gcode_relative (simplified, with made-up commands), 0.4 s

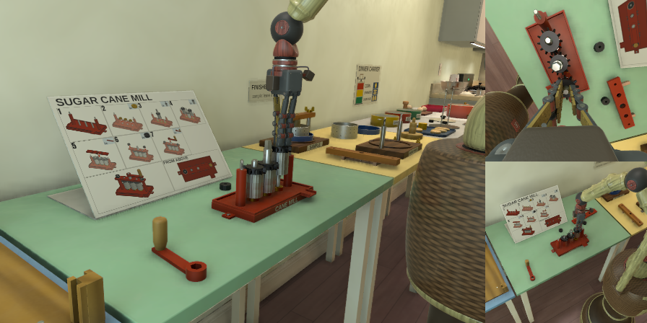R 510 171 165, 0 0 -100, 97 -25 0, 15. Base. Camera -101 991 355, 65 -72 -25, -73 -68 3

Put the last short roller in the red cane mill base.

G91 G1 X0.1 Y1.0 Z-9.4 A0.0 B0.0 C0.0 S6.6
